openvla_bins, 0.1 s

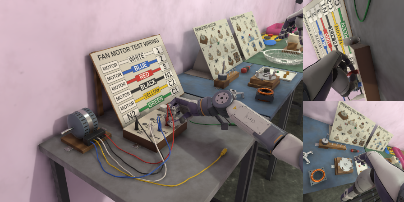R 597 -265 1130, 0 90 43, -30 -41 86, 96, tips 15 -12 123, 21 106 124, 4 106 125, -13 107 122, -28 104 102. L 49 78 945, -84 54 -1, 29 45 -85, 2, tips 14 -34 106, 18 -58 109, 6 -45 63, -10 -43 56, -22 -42 51. Camera 1326, 0 -90 -43

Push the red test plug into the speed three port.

128 128 128 128 128 128 255 128 128 128 128 128 128 128 128 128 128 128 128 128 128 128 128 128 128 128 128 128 35 129 131 128 128 125 128 128 128 130 128 129 130 128 129 130
